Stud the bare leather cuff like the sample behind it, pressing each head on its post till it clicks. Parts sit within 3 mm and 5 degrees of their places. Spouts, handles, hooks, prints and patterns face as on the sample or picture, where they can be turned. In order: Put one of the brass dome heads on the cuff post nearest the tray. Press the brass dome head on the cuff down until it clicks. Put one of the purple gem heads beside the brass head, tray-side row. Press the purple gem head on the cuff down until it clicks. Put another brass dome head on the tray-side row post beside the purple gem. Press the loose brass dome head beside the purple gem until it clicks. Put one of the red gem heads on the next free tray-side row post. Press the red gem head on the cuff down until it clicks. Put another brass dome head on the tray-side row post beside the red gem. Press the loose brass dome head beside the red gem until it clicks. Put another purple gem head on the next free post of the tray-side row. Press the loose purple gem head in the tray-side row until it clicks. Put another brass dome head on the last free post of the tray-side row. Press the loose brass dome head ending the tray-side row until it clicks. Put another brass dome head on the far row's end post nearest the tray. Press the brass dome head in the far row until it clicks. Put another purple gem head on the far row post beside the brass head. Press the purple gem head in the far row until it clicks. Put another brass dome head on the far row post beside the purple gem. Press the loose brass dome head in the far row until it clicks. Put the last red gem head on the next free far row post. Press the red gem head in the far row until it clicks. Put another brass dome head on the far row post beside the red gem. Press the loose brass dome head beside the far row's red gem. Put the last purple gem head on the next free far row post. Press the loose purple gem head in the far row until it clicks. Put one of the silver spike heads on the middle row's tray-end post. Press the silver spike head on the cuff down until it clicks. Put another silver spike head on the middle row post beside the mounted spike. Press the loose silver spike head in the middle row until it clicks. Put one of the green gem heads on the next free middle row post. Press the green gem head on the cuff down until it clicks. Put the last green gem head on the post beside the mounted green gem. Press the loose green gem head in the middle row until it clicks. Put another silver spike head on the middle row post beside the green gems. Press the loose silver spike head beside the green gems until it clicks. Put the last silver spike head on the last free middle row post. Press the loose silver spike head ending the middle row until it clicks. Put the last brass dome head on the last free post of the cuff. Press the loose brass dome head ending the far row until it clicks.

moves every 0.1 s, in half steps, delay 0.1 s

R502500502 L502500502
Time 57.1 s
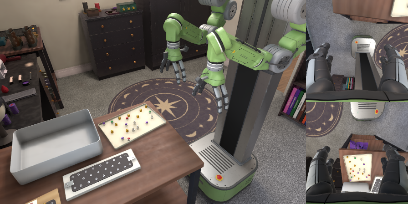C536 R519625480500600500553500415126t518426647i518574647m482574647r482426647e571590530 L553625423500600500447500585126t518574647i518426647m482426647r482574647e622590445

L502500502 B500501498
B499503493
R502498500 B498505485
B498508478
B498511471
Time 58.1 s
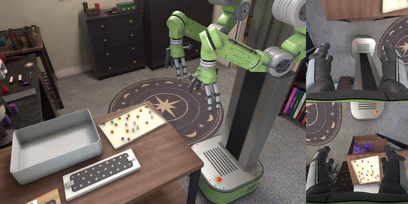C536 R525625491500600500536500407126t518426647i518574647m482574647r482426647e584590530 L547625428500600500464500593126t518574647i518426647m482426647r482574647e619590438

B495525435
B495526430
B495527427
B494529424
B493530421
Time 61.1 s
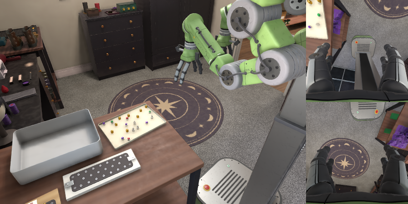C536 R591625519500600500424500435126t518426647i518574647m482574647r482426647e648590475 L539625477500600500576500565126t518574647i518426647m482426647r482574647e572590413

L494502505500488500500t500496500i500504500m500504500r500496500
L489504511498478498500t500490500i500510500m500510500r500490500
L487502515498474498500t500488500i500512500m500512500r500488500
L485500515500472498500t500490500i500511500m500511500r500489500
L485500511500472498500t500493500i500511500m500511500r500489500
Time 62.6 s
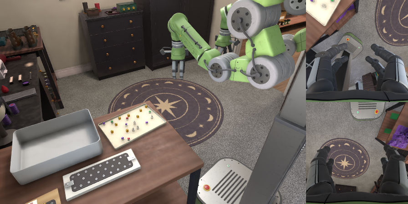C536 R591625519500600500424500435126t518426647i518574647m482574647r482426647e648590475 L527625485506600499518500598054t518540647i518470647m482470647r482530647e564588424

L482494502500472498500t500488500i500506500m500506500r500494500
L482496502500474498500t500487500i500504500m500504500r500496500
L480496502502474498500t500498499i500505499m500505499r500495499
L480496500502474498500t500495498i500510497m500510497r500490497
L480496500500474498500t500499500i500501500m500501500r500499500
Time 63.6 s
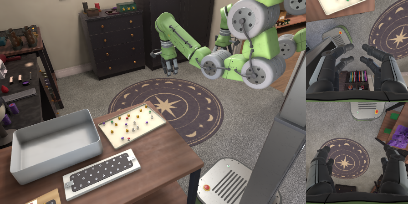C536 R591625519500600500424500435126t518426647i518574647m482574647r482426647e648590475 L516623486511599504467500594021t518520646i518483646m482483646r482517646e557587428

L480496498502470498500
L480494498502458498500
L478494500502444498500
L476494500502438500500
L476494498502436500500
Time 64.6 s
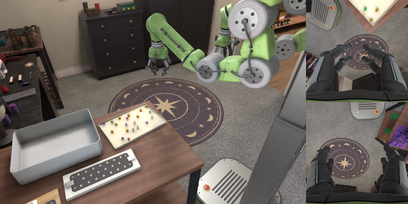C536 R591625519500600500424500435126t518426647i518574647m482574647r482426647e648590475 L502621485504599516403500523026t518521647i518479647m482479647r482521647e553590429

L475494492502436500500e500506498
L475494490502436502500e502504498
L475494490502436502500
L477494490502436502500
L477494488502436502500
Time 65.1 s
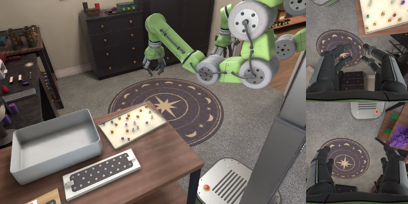C536 R591625519500600500424500435126t518426647i518574647m482574647r482426647e648590475 L495620483493598518407500463026t518521647i518479647m482479647r482521647e552591428

L477494486502436502500
L477494486502436502500
L479492486502436502500
L480494484502438502500
L480494484502438504500e496496504
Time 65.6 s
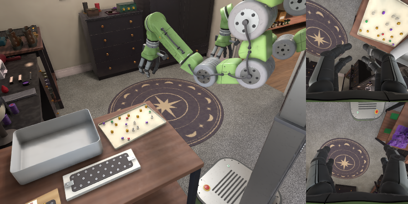C536 R591625519500600500424500435126t518426647i518574647m482574647r482426647e648590475 L488618480482598512445500417026t518521647i518479647m482479647r482521647e551595429

L482494484500436502500e495492507
L482494484500436502500e493490509
L482494484500438504500e493486509
L484492483500438504500
L486494483500436502500
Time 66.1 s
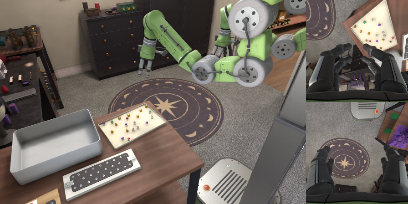C536 R591625519500600500424500435126t518426647i518574647m482574647r482426647e648590475 L482617475476597500501500400026t518521647i518479647m482479647r482521647e549593431

L487494485500436502500
L487492485498442504500
L493494491498464502500
hold
hold
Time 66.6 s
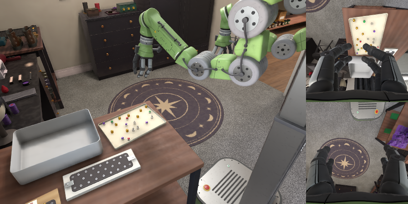C536 R591625519500600500424500435126t518426647i518574647m482574647r482426647e648590475 L479616472477597488546500411026t518521647i518479647m482479647r482521647e546590434

hold
hold
L502500498
L502498498
hold
hold
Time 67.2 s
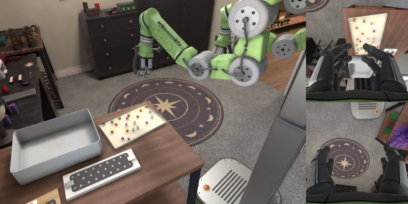C536 R591625519500600500424500435126t518426647i518574647m482574647r482426647e648590475 L479616471477597488546500411026t518521647i518479647m482479647r482521647e546590434

hold
R502502498 L504502498
R502512498e500512500 L502512498e500514500
R502524500e498526500 L502524498e500526500
R502538500e498538500 L502536498e500538500
R500546500e500546500 L502546500e500546500
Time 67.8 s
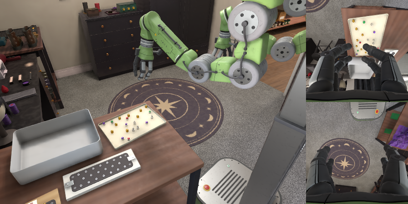C536 R591629519500600500424500435126t518426647i518574647m482574647r482426647e648593475 L479620471477597488546500411026t518521647i518479647m482479647r482521647e546593434

R502552498e500552500 L502552500e500552500
R502548500e500550500 L500548500e500550500
R502542500e498546500 L502542498e500544500
R502540498e498542500 L502538498e500542500
R502542498e500542500 L502542498e500544500
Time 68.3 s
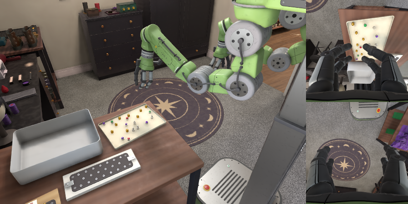C536 R591641519500600500424500435126t518426647i518574647m482574647r482426647e648606475 L479632471477597488546500411026t518521647i518479647m482479647r482521647e546606434

R502542498e500542500 L502542498e500544500
R502542500e498542500 L502540500e500542500
R502540500e498542500 L502540500e498540502
R502540500e498542500 L502540498e500542500
R502540500e498542500 L502540498e500542500
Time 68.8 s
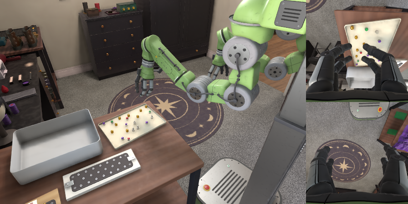C536 R591654519500600500424500435126t518426647i518574647m482574647r482426647e648618475 L479645471477597488546500411026t518521647i518479647m482479647r482521647e546617434

R502536498e498536500 L500534500e498538502
R500524498e498526502 L500524500e496528502
Re498514502 L502510498e498514502
R502502498 Le500504500
hold
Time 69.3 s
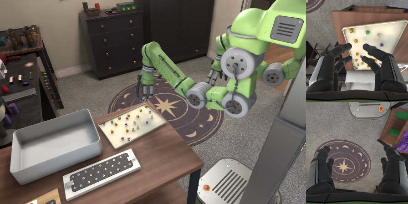C536 R591661519500600500424500435126t518426647i518574647m482574647r482426647e648626475 L479652471477597488546500411026t518521647i518479647m482479647r482521647e546626434

hold
Re498500502 Le498502502
hold
hold
L485522493t500499500e494510499
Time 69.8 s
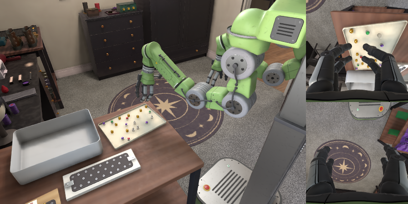C536 R591661519500600500424500435126t518426647i518574647m482574647r482426647e648626475 L479652471477597488546500411026t518521647i518479647m482479647r482521647e546626434

L469544489e492520497
L463552488
L465546487
L479528492
R502500500
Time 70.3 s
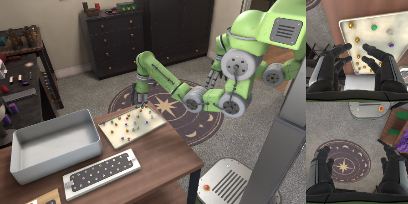C536 R591661519500600500424500435126t518426647i518574647m482574647r482426647e648626475 L471663469478597488546500411025t518520647i518479647m482479647r482521647e543631433

hold
hold
hold
hold
L502520500
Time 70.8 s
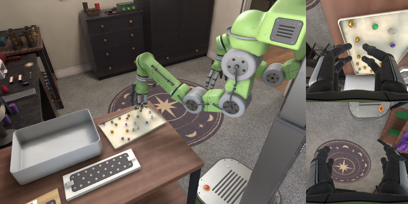C536 R591661519500600500424500435126t518426647i518574647m482574647r482426647e648626475 L471663468477597488546500411025t518520647i518479647m482479647r482521647e542632433

L504536498
L504532498
L502520498500500502500
L502512500
L502508500
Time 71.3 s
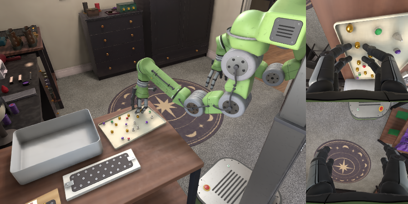C536 R591661519500600500424500435126t518426647i518574647m482574647r482426647e648626475 L471670468476596488546500411025t518520646i518480646m482479647r482521647e544636432

L502508498
hold
hold
L502504498t500496500i500504500m500505500r500495500
L504498498
Lt500495500m500505500r500495500
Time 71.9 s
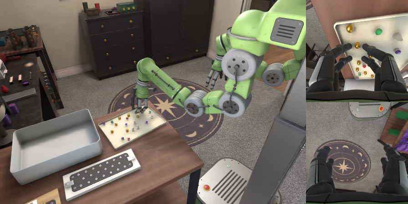C536 R591661519500600500424500435126t518426647i518574647m482574647r482426647e648626475 L471670468477597488546500411022t518519646i518481646m482481647r482519647e544636432

Lt500496500i500504500m500505500r500494500
Lt500496500i500504500m500504500r500496500
Li500504500
Lt500497499i500505499m500506498r500495498
Lt500497499r500495498
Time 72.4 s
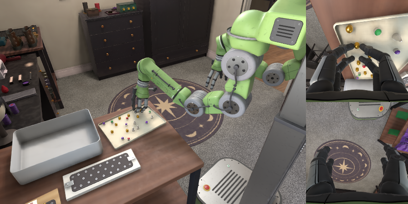C536 R591661519500600500424500435126t518426647i518574647m482574647r482426647e648626475 L471670468477597488546500411012t518513646i518486646m482487647r482513647e544636432

Lt500496499i500504498m500505498r500495498
hold
hold
Li500504499
L502496500
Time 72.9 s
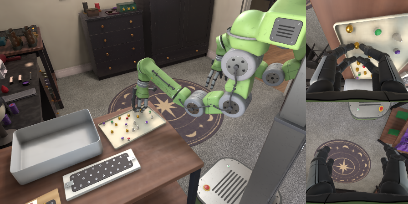C536 R591661519500600500424500435126t518426647i518574647m482574647r482426647e648626475 L471670468477596488546500411010t518512646i518486646m482492645r482508645e544636432

L502488500
L500478498
L499466486
L495458468
L488470441i500506498m500502500r500498500
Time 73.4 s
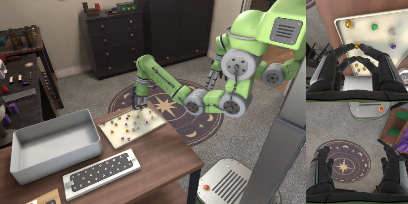C536 R591661519500600500424500435126t518426647i518574647m482574647r482426647e648626475 L471664466476596488546500411010t518512646i518486646m482492645r482508645e543634432

L482486415
L479494406t500496498
L479494406i500506498m500502499r500497499
L479494406t500495498i500507498m500503499
L479494406r500496499
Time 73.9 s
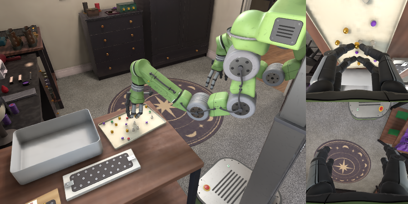C536 R591661519500600500424500435126t518426647i518574647m482574647r482426647e648626475 L466661443477597489545501411009t518512646i518487646m482493645r482507645e544633424

L481494405i500508497m500504498r500496498
L481496405t500494498
L479494404r500496498
L479494406i500508497m500504498
L481494405
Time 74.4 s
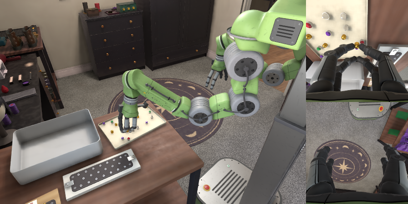C536 R591661519500600500424500435126t518426647i518574647m482574647r482426647e648626475 L460660417477597489546501411009t518512646i518487646m482493645r482506645e544634415

L481494405
L481492405
L481492409e479488472
L485502427e484492477
L491508449e492498483
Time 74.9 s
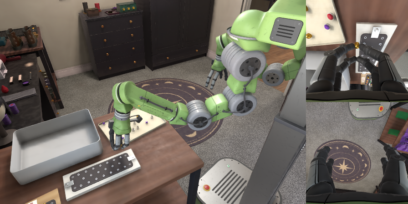C536 R591661519500600500424500435126t518426647i518574647m482574647r482426647e648626475 L455659392477597489546501411009t518512646i518487646m482494645r482506645e539632407

L497506474
hold
hold
hold
hold
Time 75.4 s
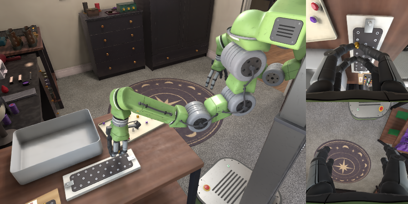C536 R591661519500600500424500435126t518426647i518574647m482574647r482426647e648626475 L454660387477597488546500411009t518512646i518487646m482494645r482506645e538632405

L502498500
hold
L502506500
L502520498
L502526498
L502520498
L502512500
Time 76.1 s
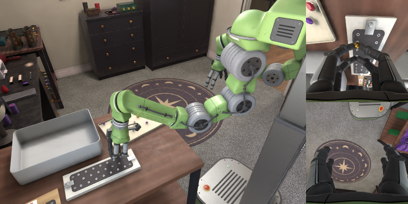C536 R591661519500600500424500435126t518426647i518574647m482574647r482426647e648626475 L454664387477597488546500411009t518512646i518487646m482494645r482506645e538633405

hold
hold
hold
hold
hold
hold
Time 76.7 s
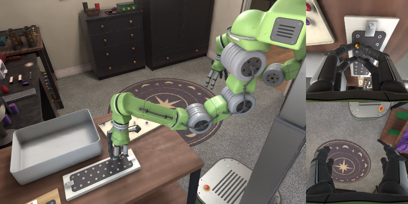C536 R591661519500600500424500435126t518426647i518574647m482574647r482426647e648626475 L454666387477596488546500411008t518512646i518487646m482493645r482506645e539634405

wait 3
L502498502t500497499i500504499m500502499r500498499
Lt500499500i500501500m500501500r500499500
Lt500501500i500499500m500499500r500501500
L502496500t500501500i500498500m500498500r500502500
L502488500t500502500i500497500m500497500r500503500
L502482500t500502499i500497500m500497500r500503500
L502486502t500503499m500495500r500505500
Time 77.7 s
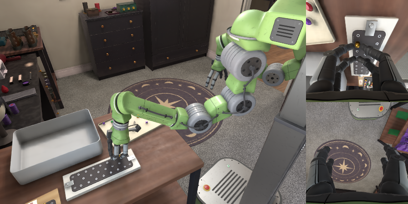C536 R591661519500600500424500435126t518426647i518574647m482574647r482426647e648626475 L454664387477596488546500411014t518515647i518485646m482491645r482509645e539634405

Lt500502500m500495501r500506501
Lm500495501r500506501
Lm500496501r500504501
Lt500497500i500502500m500501501r500499501
Lt500495500i500504500m500503501r500497501
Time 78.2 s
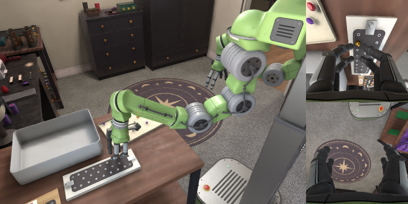C536 R591661519500600500424500435126t518426647i518574647m482574647r482426647e648626475 L454663387477596488546500411017t518517647i518484646m482485646r482515646e538633405

Lt500495500r500496501
Lt500495500i500505500m500505500r500495500
Lt500495500i500505500m500505500r500494500
Lt500495500m500505500r500494500
Lt500495500i500505500m500505500r500494500
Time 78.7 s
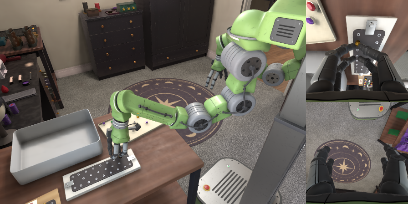C536 R591661519500600500424500435126t518426647i518574647m482574647r482426647e648626475 L454663387477596488546500411003t518509647i518490646m482491647r482509647e538633405

Lt500495500i500505500m500505500
L502500500i500505500
L502514500t500492496i500509496m500511495r500488495
L502530500t500487493i500516492m500517491r500482491
L502544500t500483491i500522488m500523487r500476487
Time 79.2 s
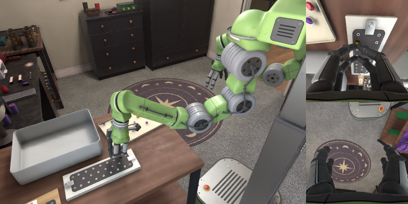C536 R591661519500600500424500435126t518426647i518574647m482574647r482426647e648626475 L454663387476596488546500411000t518506647i518493647m482494647r482506648e538633405

L502556500t500486494i500519491m500519490r500480490
L502556502i500520491m500520490r500479489
L500556502t501484493i500521490m500521489r500478488
Li500523489m500522488r500477487
L500556502t501483492i500524488m500524487r500476486
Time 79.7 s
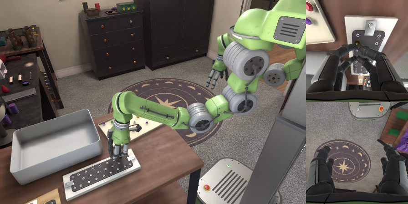C536 R592661519499600500424499435126t518426647i518574647m482574647r482426647e648626475 L454664387475596488546501411000t517505646i518492646m482494647r482505647e538634405

L500550502
L500520502t501491495i500516492m500515491r500485491
L500488504t501506499i500499498m500497497r500503497
L502468516500498500500t501516501i500487500m500484500r500516500
L503458532498496502500t500517501i500484501m500483500r500517500
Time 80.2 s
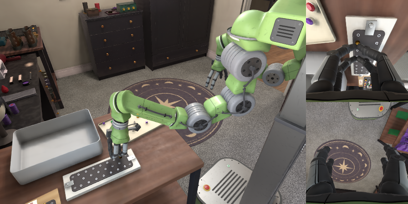C536 R591661519500600500424500435126t518426647i518574647m482574647r482426647e648626475 L453663387477597489546500411000t518508645i518493645m482493645r482507645e538633405

L508474562498494502500t500512501i500486502m500486502
L508494586500494500500
L503504598500494500500
L502508600500492500500m500499500
L504506600502492500500
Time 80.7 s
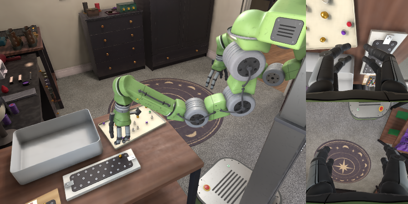C536 R591661519500600500424500435126t518426647i518574647m482574647r482426647e648626475 L454659408477596486551500414030t518523646i518477647m482478647r482522646e537632412

L506506600502494500500
L505504598502494500500
L505504594500494502500
L503506576500492502500
L503508552502490500500
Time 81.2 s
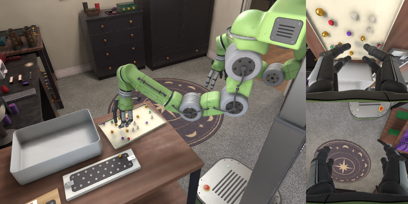C536 R591661519500600500424500435126t518426647i518574647m482574647r482426647e648626475 L454661434478596485556500417030t518523646i518477647m482477647r482522646e535632422

L503506526
hold
hold
hold
hold
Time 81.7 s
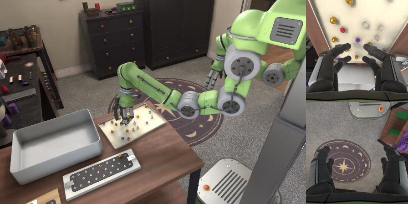C536 R591661519500600500424500435126t518426647i518574647m482574647r482426647e648626475 L454663439479597485560500420030t518523646i518477647m482477647r482522646e534632425

L502498500
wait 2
L504522498t500498500i500503500m500503500r500498500
L504544498t500492500i500508500m500508500r500493500
L502534498t500499500i500502500m500502500r500499500
L500514498t500495499i500507498m500507498r500493499
